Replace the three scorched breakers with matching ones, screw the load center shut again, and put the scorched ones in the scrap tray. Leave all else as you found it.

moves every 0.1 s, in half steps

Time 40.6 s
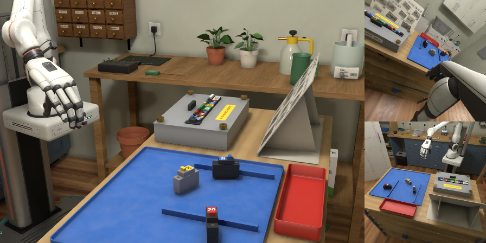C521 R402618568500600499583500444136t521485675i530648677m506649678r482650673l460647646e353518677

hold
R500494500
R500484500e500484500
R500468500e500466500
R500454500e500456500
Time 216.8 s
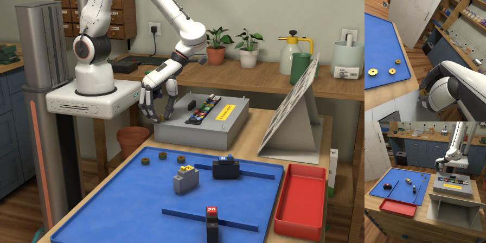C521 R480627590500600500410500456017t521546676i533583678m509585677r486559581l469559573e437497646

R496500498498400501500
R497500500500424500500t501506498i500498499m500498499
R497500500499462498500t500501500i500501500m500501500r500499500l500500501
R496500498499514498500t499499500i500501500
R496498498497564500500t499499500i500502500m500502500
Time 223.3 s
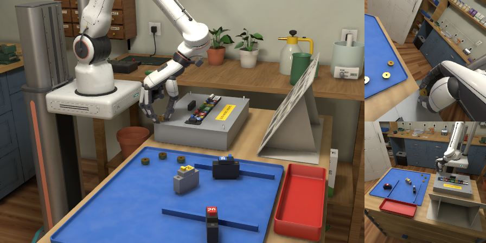C521 R480627590500600500403500474018t521545676i534584678m509586677r486558582l470558575e440498643

R497498500498400501500
R496498498498400501500r499502498
R494500499500424500500t501506498i500498499m500499499r500501500l501500500
R496498501499462498500t500501500i501500500m500501500r501499501l500499501
R496498498497512500500t499499500i500501500
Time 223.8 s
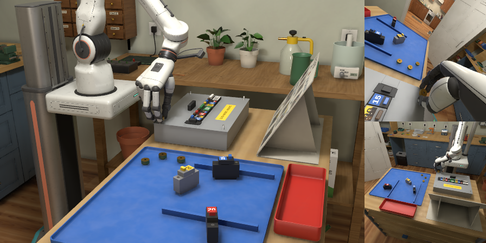C521 R480627590500600500446500416020t522544676i534585678m509585676r486559580l469559573e424493653

R497498497497562500500t499499500i500501500m500502500
R499500498500594500500t499499499i500502500m500503500
R500502500500602500500t500499499i500503500m500504500
R500502500500602500500t500498499i500503500m500502500
R498500501502602499500t500498500
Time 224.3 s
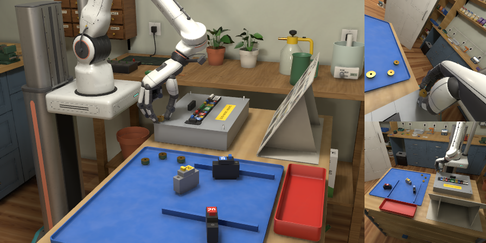C521 R479627590500600499403500477026t521541676i534588678m509590677r487558581l469558573e440498643

R497500500502600499500t500500501i500503500r499500502l501500502
R499500498502600499500i500503500m500501501r500498504l502497504
R500500500502600499500m500502501r500499508l501498507
R498498501502600499500r500499506l500499505
R498498501502602499500l500499503
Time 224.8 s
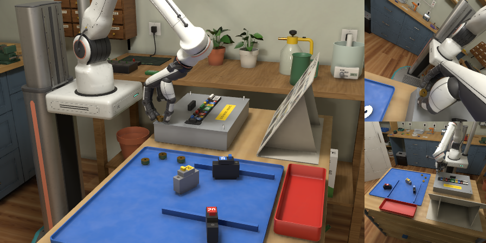C521 R479627590499600498424500565029t521541677i534591678m509591677r486557588l469556580e444504629

R498498501503602497500r500500503l500500502
R500498500502582496500t500506500i500496501m500496501r500501505l501499504
R497496500500548497500
R498496501500520497500t500506500i500495500m500495500
Rt501502499i500498499m500499499
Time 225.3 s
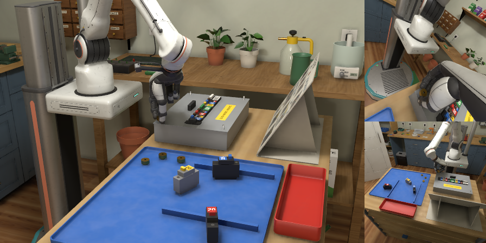C521 R479627590499600499473500596022t521544677i534588679m509588678r486557594l470555584e439504625

Rt501506498i500498499m500498499r500500499l500500499
Rt501510497i499496499m500497499r500500496l500501497
Rt501514496i499494498m500495498l501501496
R498498501500476500500r499500496l501501496
R498498501500436500500r499500496l501501496
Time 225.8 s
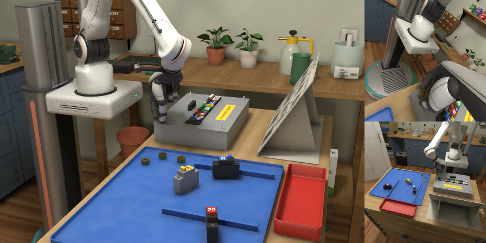C521 R479627590500600500472500596018t521546676i533585678m509585677r486557590l470556581e440504625

R498498501500408500500t502513497r500500496
R498498501498400501500i499495499r500501496l500501497
R498498501498398501500r500501496l500501497
R498498501498398501500
R496498501497398503500t501513496r500501496l500501497
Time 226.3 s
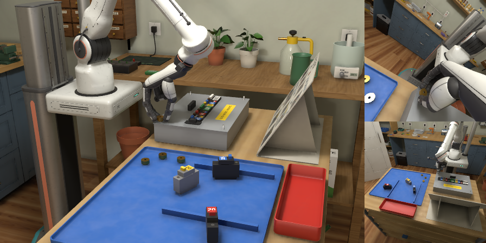C521 R480627590501600500408501540018t521546677i533586678m509585677r486558584l469558576e444502634

R496498501497400503500
R497498500498400501500
R496498498498400501500r499502498l500501498
R496498498498400501500
R496498498498402501500
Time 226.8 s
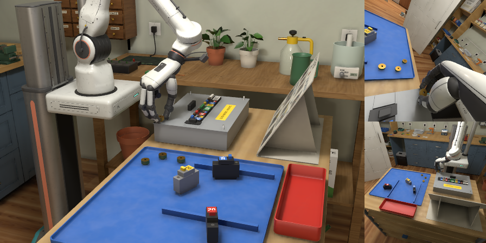C521 R480627590500600500420500440018t521546677i533585678m509585677r486560580l469559572e433495648

R496498498497422500500t500507498i500498499m500499499l501500500
R496498498499464498500t500501500i500501500m500501500r501499501l500499501
R496498498499514498500t500499500i500501500
R497498497499564498500t499499500i500502500m500502500r500499501
R499500498500594500500t499499499i500503500m500503500
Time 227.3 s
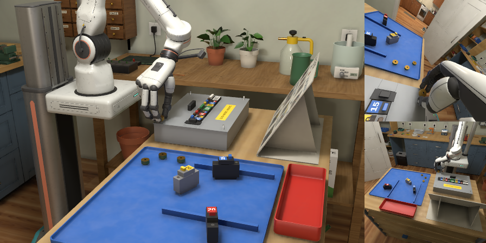C521 R479627590500600499431500428022t521542677i533586678m509586677r486559581l468559573e429494651

R500502497500602500500t500499499i500503500m500504500
R500502500500604500500t500498499i500503500
R498500501500604500500t500498500
R500500500502602499500i500502500m500501500r500499503l501500502
R499500498502602499500m500502501r500499506l501498505
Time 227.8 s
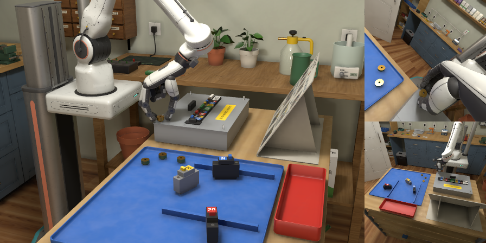C521 R480627590500600498401500514029t521540676i533590678m509590677r486559581l468559573e444501637

R497500500502602499500t501501500r500499505l501499504
R498500501502602499500l501498507
R500498500503602497500r500500503l501499506
R498498501502602496500m500501500l501499506
R500496500500582497500t500504500i500496500m500496500r500499507
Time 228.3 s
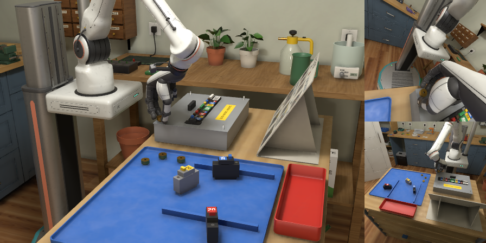C521 R479627590499600499445500584029t521541676i533591678m509591678r486558588l469556582e442504626

R498496501502548499500
R500496500500522497500t500504500
Rt500499500i500496500m500496500
Ri500496500m500496500
R498500501i500499500
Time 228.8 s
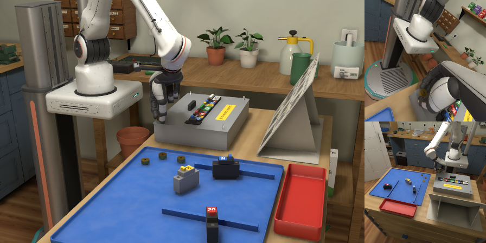C521 R479627590500600499474501597021t521543676i534586678m509585678r486557594l470556584e439504625

Rt500504499m500500499r500501499
R498500501500476500500t500506499i500499499m500500499r500500496l500500496
R497500500500436500500l501500496
R498500501500408500500t500505499m500498499r500500496l501501496
R501498502501400502500t500506499i499498500r500500496l501501496
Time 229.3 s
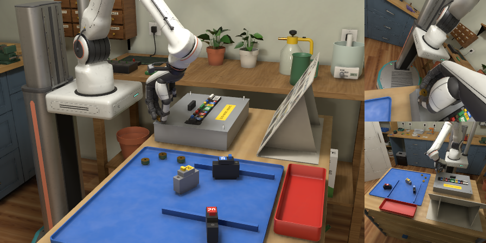C521 R479627590501600500438501578019t522546676i534585677m509585677r486557590l470556580e442504627

R498498501500398503500t500507498m500497499r500500496
R498500501497398503500t500508498i499497499r500501496l500501497
R498498501497398503500t500509498i500496499m500496499r500501496l500501497
R497498500500398503500t500510498r500501496l500501497
R497498500500398503500r499501496l500501497
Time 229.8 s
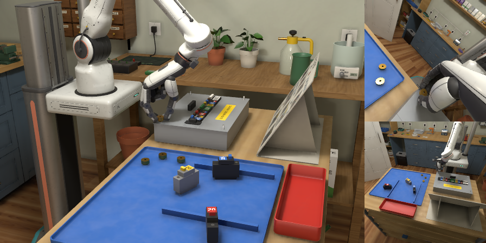C521 R480627590501600500400501493017t522546676i534584677m509585677r486558583l470558575e442500640

R497500500498400501500t500511497i499496499m500495498l500501497
R496500501497400500500r499502498l500501498
R494500499497400500500
R497500500498422501500t500506498i500498499m500498499r500501500
R497500500498462501500t500501500i500501500m500501500r500499501l500500501
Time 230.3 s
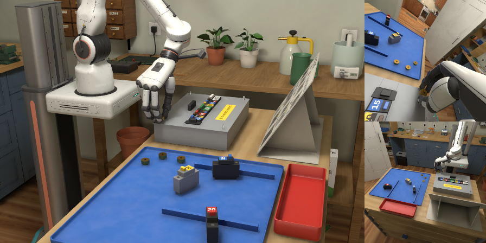C521 R480627590500600500443500418017t523546676i533584677m509584677r486559580l469559572e425493652

R496500498499514498500t499499500i500501500m500502500
R496498498499564498500t499499500i500502500m500502500
R499500498500594500500t499499500i500502500m500503500
R500500500500604500500t500499499i500503500m500503500
R499500498500602500500t501498499i500503500m500503500
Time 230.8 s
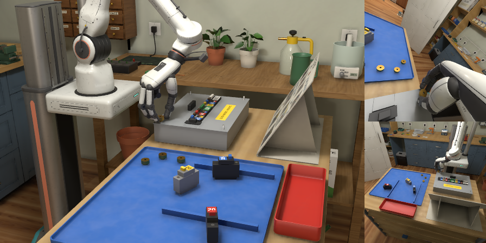C521 R480627590501600499413500450023t521542677i534586677m509587677r486558581l468559573e436497646

R499500498500602500500t501498500
R500502500503602500500t500499500i500503500m500502500r500499503l501498503
R498500501502602499500m500502501l501498505
R498500501502602499500m500502501r500499508l501497507
R498500501502602499500i500501501m500502501r500499505
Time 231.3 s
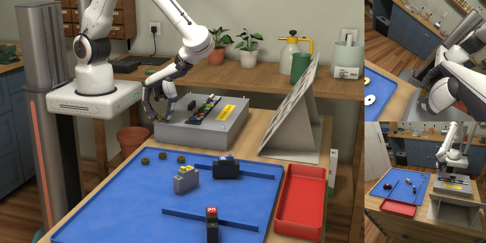C521 R479627590500600499413500549029t522541676i534591677m509591678r486557586l469557578e445503632

R500498500502602499500r500499505l501499506
R498498501500600497500i500501500r500500503l501500502
R498498501502582496500t499504501i500495500m500495500r500501505l501500503
R498496501502548496500t499509501i500494500
R500496500500520497500t500504500i500495500m500495500
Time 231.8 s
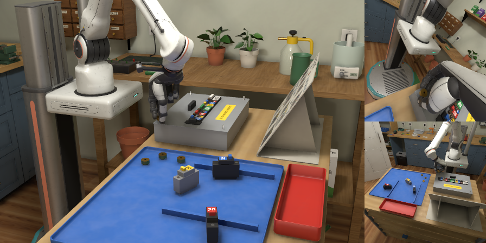C521 R479627590499600499471501596022t521544677i534588678m509588678r486557593l470556584e439504625

R500498503502506499500i500495500m500495500
R498498501t500504498i500498499m500498499r500500499
Rt501510497i499496498m500497498r500500496l500500497
Rt501514497i499496498m500497498l501500496
R498498501500478500500t501512497m500496498r500500496l501501496
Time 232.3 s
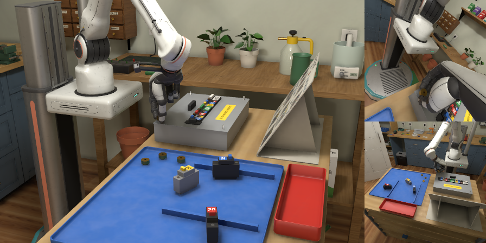C521 R479627590500600500474500597018t521546676i534585677m509586677r486557592l470556583e439504625

R498498501500436500500i499495499r500500496l501501496
R500498503500408500500m500495498r500500496
R498498504498400501500r500501496l500501497
R497498503498398501500r500501496l500501497
R497498500498398501500
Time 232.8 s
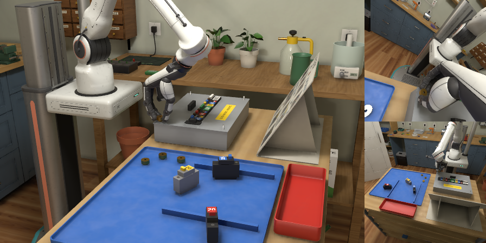C521 R480627590501600500413501549017t522547676i533584678m509585677r486558585l470557577e444503632

R497498500498398501500r499501496l500501497
R497498500498398501500
R497498500497400503500t501512497r499501497l500501497
R497498500497400503500
R497498500498402501500r500502498
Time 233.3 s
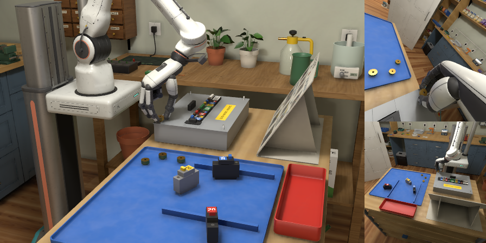C521 R480627590501600500406501465017t521546676i533584678m509585677r486559581l469559573e436497646

R496500498500400500500
R496500498500422500500t500506498i500498499m500498499r500501500
R496498501497464500500t500501500i500501500m500501500r500499501
R496498498497514500500t500499500i500501500
R497498497499564498500t499499500i500502500m500502500
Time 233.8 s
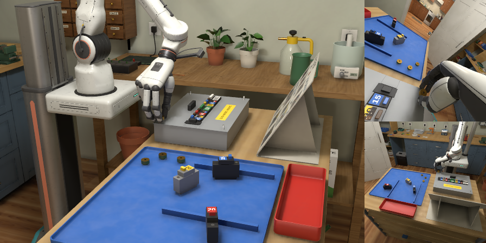C521 R479627590500600500442500418020t522544677i533585678m509585677r486559580l469559572e425493653

R499500498500594500500t499499499i500502500m500503500
R500502500500602500500t500499499i500503500m500504500
R500502500500602500500t501498499i500504500m500504500
R499500498500602500500t501498500i500503500
R499500498503604500500i500503500r500499503l500499502
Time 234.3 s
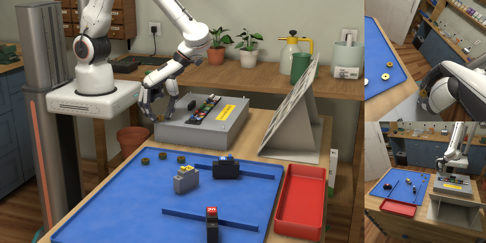C521 R479627590500600498400500495028t521541676i533589678m509590677r486559580l469559572e442500640

R498500501502604499500r500499506l500499505
R498500501502602499500t500501500i500502500m500501500r500499505l501496506
R498498501502602499500r500499508l501498507
R500498500503600497500l500500504
R500498500502602496500r500500506l501500505
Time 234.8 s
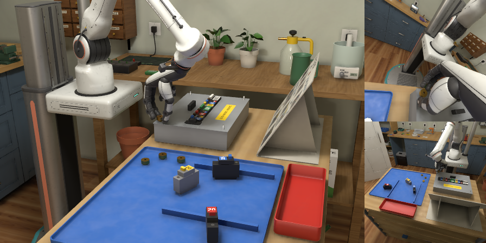C521 R479627590499600499437500578029t521541676i534592678m509592677r486557590l469556581e443504627

R500498500500582497500t500504501i500496501m500497501r500500504l501500504
R498496501500548497500i500491501
R500496503500520497500t500504500i500495500m500496500
R500498503502506499500t500506500i500495500m500495500
R498500501502502499500t500502499i500498499m500495500
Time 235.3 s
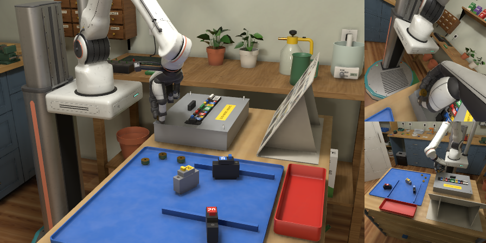C521 R479627590499600499474501596020t521545677i534585678m509587678r486557594l470556585e439504625

Rt500504499i500497500m500500499r500500499
Rt500508497i499495498m500499498r500501497l500500497
R500498500500476500500t501510497m500498498r500500496l501500496
R498498501500436500500r500500496
R498498501500408500500t501510497i499494498m500496499r500500496l501501496
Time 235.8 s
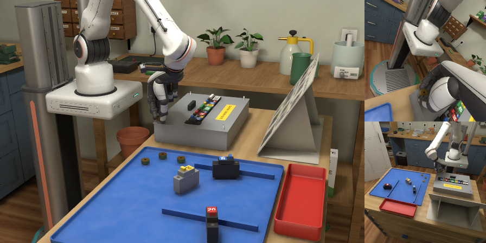C521 R479627590501600500453500588018t521546676i534584678m509586677r486557590l470556581e441504626

R498498501498400501500t501511497r500500496
R498498501498398501500t501513497i499493498m500496499r500500496l501501497
R498498501500398503500r500501496l500501497
R498498501500398503500r499501496l500501497
R498498501498398501500r499501496l500501497
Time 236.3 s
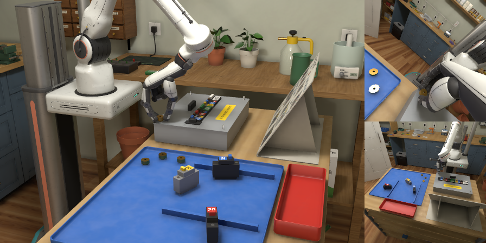C521 R480627590501600501401501513017t521546677i534583678m509586677r486558584l470558576e444501637

R497498500498400501500r499501496l500501497
R497498500498400501500
R497498500497398500500r500502498l500501498
R496500501497398500500
R496500501497422500500t501507498i499497499m500498499r500501500
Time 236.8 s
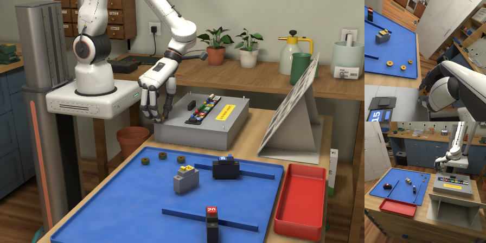C521 R480627590500600500433500426017t521546677i534582678m509585677r486559580l469559573e428494651

R497498500497462500500t500501500i500501500m500501500r500499501l500499501
R496500498500490500500t499499500i500501500
Rt499499500i500501500m500502500
R497500500499524498500t499498500i500502500m500503500
R497498500497566500500t499498499i500503500m500504500
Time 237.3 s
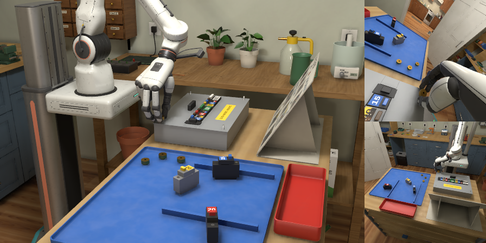C521 R479627590500600500441500419022t522543677i534585678m509587677r486558581l469558573e425493653

R500498500500592500500t500493499i500511500m500509500r500499503l501500502
R502500499500600500500t500493499m500506500r500499508l501499505
R500502500500600500500t500496500m500504501l501499504
R500502500503600500500m500501501l501497505
R500500500503600500500r500500503l501498504
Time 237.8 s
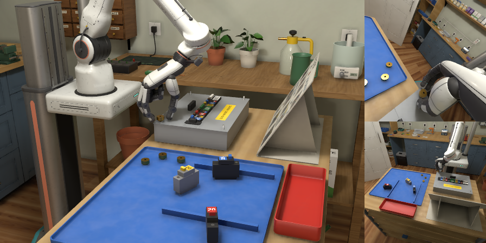C521 R479627590500600499400500496038t521536676i534595678m509595678r486557589l469557578e442500640

R499500498502600499500t500501500r500500503l501498504
R497500500502600499500r500500503
R498498501502600499500r500500503l500500502
R500498500500600497500l500500502
R499498498500600497500l500501502
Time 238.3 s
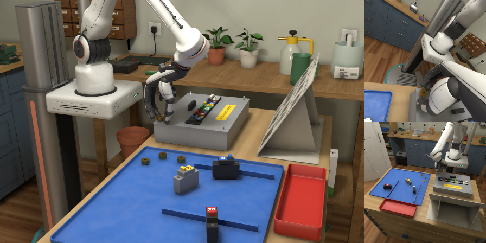C521 R480627590499600499438500578037t521537676i534596678m509595678r486557593l470555583e443504627

R497498500500580497500t500505500i500494500m500494500
R498496501502542496500t500511500i500489500m500488500
R498496501500516497500t500511500i500489500
R498498501500508497500t500504500i500494500m500494500
Ri500500499m500499499
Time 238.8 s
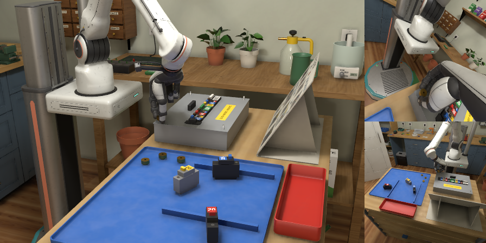C521 R480627590500600499473500596020t521544677i534585678m509586679r486557594l470556585e439504625

R498500501500502500500t501506498i499499499m500497498r500500498l500500498
Rt501511496i499497498m500495497r500500496l501500496
Rt502511497i499496499r500500496l501501496
Rt501512497i499494499m500494498r500500496l501501496
R498496501500496500500t501507499i500497500m500496499r500500496l501501496
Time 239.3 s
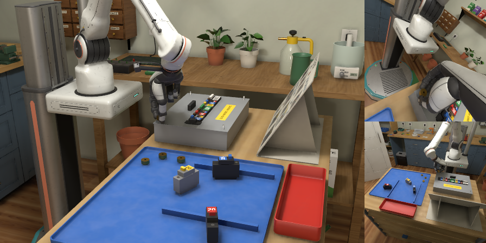C521 R480627590500600500474500597018t521546676i533585677m509585678r486557590l470556581e439504625

R498494501500488500500r500500496
R498496501500464500500r500501496l500501497
R497496500500428500500t500509498m499495498r499501496l500501497
R498496501500404500500t500510497i499496499r499501496l500501497
R498498501498396501500t501511496m500494497r499501497l500501497
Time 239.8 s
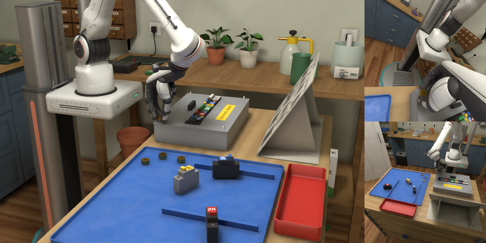C521 R480627590501600500432501573018t521545677i534584678m509585678r486558583l470558575e443504628

R497496500498394501500i499495498r500501497
R497496500498396501500t501513497i499494498m500493497r500502498l500501498
R497496500498396501500
R498498501498396501500r499502499
R497498500498398501500
